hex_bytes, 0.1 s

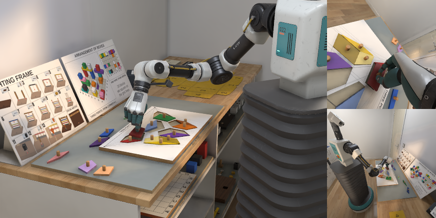R -98 643 1543, -11 99 10, -20 7 -98, 2, tips 16 35 124, 16 57 124, 7 45 63, -10 43 56, -22 42 51. Base. Camera 1567, 0 34 94, 100 0 0

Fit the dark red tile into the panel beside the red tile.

80C808822800800800FFF800800800800800800800800800800800800800800800800800800
